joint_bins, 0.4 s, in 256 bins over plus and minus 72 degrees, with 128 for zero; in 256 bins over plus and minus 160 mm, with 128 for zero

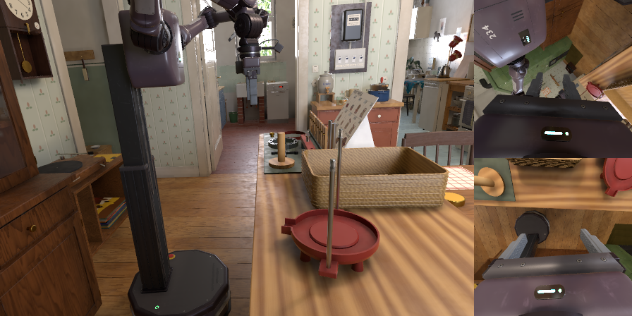R joints -18 122 15 122 -68 23 135, 393 -351 338, 0 0 -100, 0 -100 0, 110. L joints 127 47 -116 106 -30 80 120, 369 51 526, -60 -63 -49, 65 -4 -75, 40. Torso joints 925. Base. Camera 315 -1276 447, 2 95 -31, 100 -4 -6

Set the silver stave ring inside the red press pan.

128 128 128 128 128 128 128 255 132 115 106 118 104 104 118 94 129 128 128 128
